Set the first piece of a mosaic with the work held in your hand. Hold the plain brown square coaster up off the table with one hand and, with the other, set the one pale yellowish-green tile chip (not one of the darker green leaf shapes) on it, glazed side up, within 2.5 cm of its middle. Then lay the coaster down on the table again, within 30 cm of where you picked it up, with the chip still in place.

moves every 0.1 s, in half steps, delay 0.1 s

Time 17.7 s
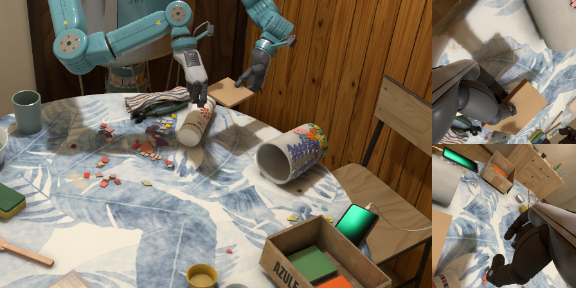C537 R500744608501600498527498404017t517524606i517568608m506544574e423722628 L531750642434499425491401509002t516462624i518444625m503445625e553746750

R461532458501538502500
R464534461500538500500
R464536461500536500500t500499500e489508500
R464536461500536500500t500498500i501497499
R464536461500536500500i500500499
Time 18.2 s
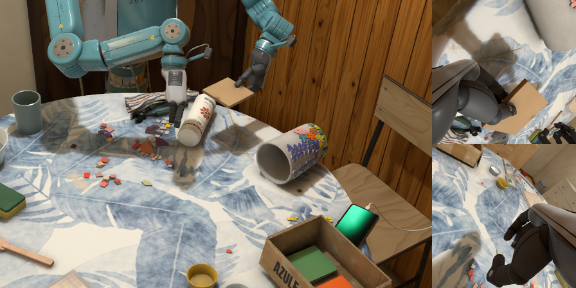C537 R490753597501600499493499400018t517523607i517567608m506543574e421725628 L531750642434499425491401509002t516462624i518444625m503445625e554746750

R464536461500536500500t501504500i500501500
R462536462501536502500t500503499i500498499m500500499
R462536462501536502500t500502500i500500501m500500501
R464540461500536500500t500501500i500499500m500500501
R464548461500536500500t500504499i500497499m500500498
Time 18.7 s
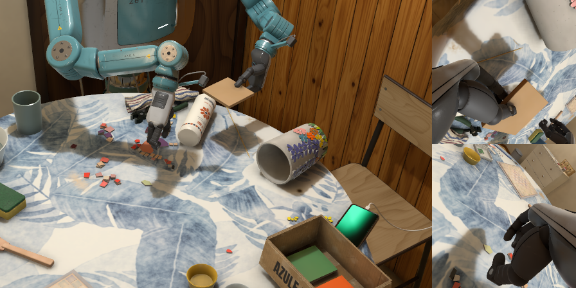C537 R480763587500600500461500408015t517525606i518566607m506543574e420728630 L531750642434499425491401509002t516462624i518444625m503445625e554746750

R467556464500534500500t501502500i500501500m500501500
R476566473500526500500m500500501
R485570485498516501500t500499501m500500501
R493558494e504510509
R499538498
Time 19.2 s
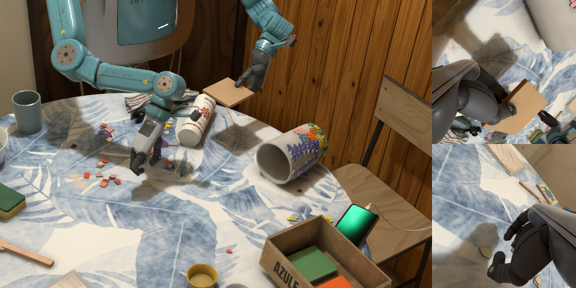C537 R474779580500600500440500420014t517527606i518567607m506544574e423731633 L531750642434499425491401509002t516462624i518444625m503445625e554746750

R500518500
hold
hold
R500502500
R501506497502496499500
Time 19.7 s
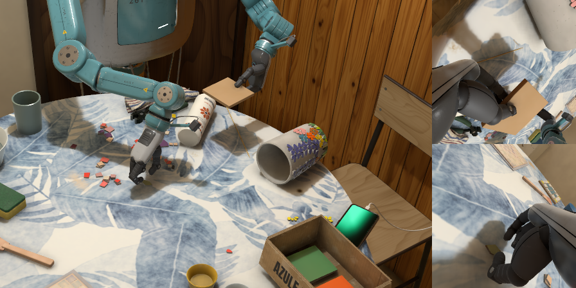C537 R474783580500600500441500420014t517527607i518567608m506544574e423732633 L531750642434499425491401509002t516462624i518444625m503445625e554746750

R503512497502492499500
R503516497500492500500
R501516497
R501514497499498498500
R502510499
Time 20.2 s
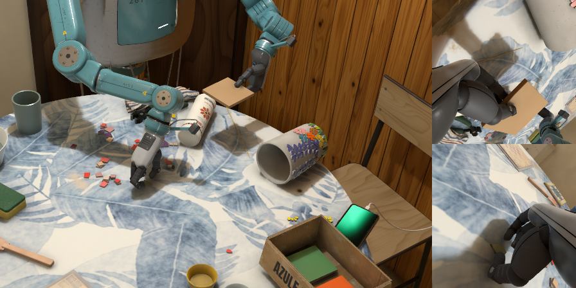C537 R474786579500600500444500417014t517526607i518567608m506544574e423732634 L531750642434499425491401509002t516462624i518444625m503445625e554746750

R500506500
hold
hold
hold
Rt500505500i500495500
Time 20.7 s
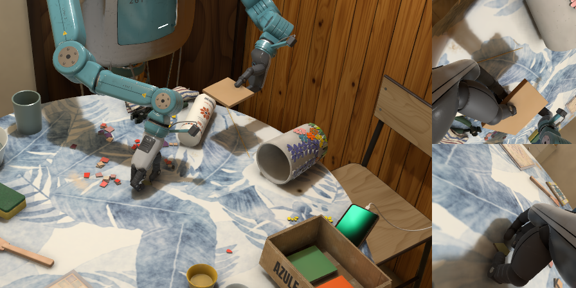C537 R474788579501600500445501417014t517526607i518567608m506544574e423733634 L531750642434499425491401509002t516462624i518444625m503445625e554746750

R500502500
hold
Ri501495500
Ri500495500
Rt500502500
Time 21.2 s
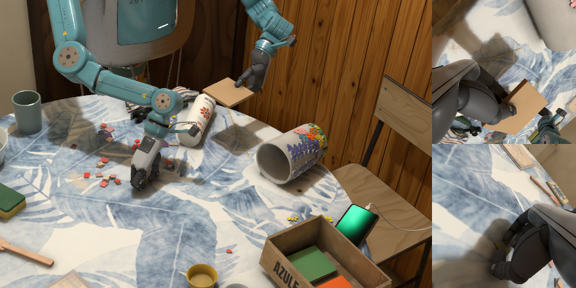C537 R474788579501600500445500417006t517531607i518561608m506543574e423733634 L531750642434499425491401509002t516462624i518444625m503445625e554746750

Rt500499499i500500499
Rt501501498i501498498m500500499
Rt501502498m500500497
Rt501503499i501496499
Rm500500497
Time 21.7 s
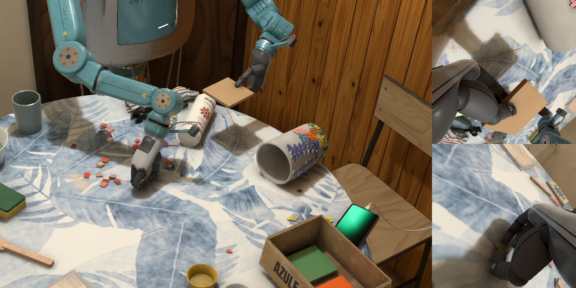C537 R474788579501600500445500417005t518532606i519560607m506544572e423733634 L531750642434499425491401509002t516462624i518444625m503445625e554746750

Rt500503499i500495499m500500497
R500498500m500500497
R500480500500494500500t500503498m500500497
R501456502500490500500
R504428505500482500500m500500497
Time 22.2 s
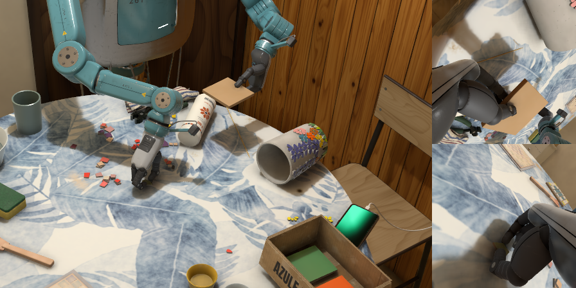C537 R474785579501600500447500415005t518532607i518559608m506544568e421732633 L531750642434499425491401509002t516462624i518444625m503445625e554746750

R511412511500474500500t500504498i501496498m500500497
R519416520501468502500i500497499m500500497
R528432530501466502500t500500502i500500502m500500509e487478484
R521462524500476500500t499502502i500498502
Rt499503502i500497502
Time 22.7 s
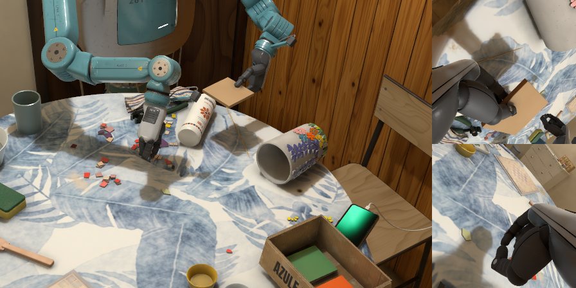C537 R479765584500600500470500405000t518536605i519554607m507543569e416727629 L531750642434499425491401509002t516462624i518444625m503445625e554746750

Rt499504501
R500500500500500500500t500501500i500502500
R508504488500502500500t500494500i499510499
R519512468500506500500t500488500i498515499
R531528450500510500500t500488501
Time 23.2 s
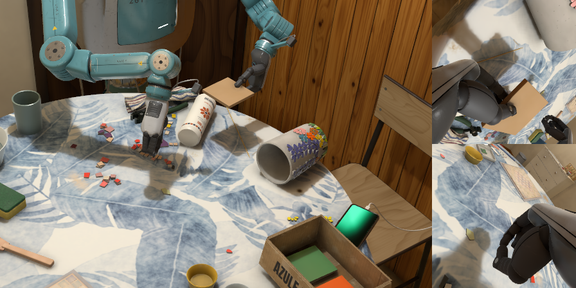C537 R479765584500600500471500404000t517538607i519555608m507544574e417727629 L531750642434499425491401509002t516462624i518444625m503445625e554746750

R537544443500512500500
R529556455500510500500t500497500
R513562475
R502556490t500500499
R501544497
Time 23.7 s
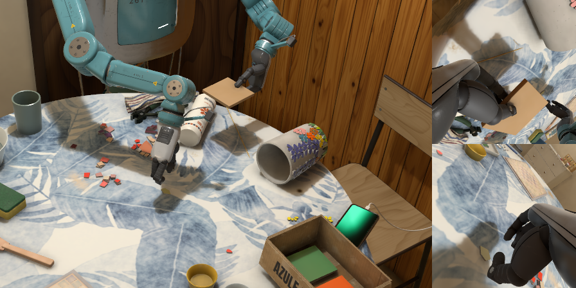C537 R486778572500600501464501407014t517526607i517567608m507544574e432726633 L531750642434499425491401509002t516462624i518444625m503445625e554746750

R502524499
R501510502
hold
hold
R500506500
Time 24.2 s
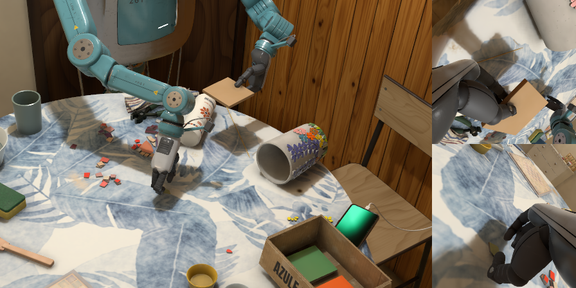C537 R486783572500600500464500407014t517526606i517567608m507544574e433727633 L531750642434499425491401509002t516462624i518444625m503445625e554746750

R502514499
R502516499
R499514498
R499514498
R502512499
